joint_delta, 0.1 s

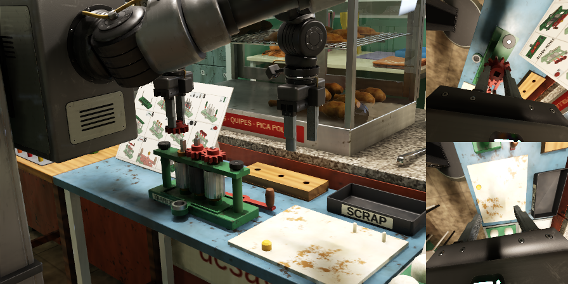R joints 121 53 -121 129 -74 10 71, 413 -354 241, 0 0 -100, 100 3 0, 71. L joints 109 3 -106 114 -69 12 122, 415 24 225, -1 0 -100, 98 20 -1, 29. Torso joints 802. Base. Camera -442 -908 557, 69 65 -30, 67 -74 -5

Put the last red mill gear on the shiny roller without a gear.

R500500500501500500501500 L493480496478506496502471 B500500500
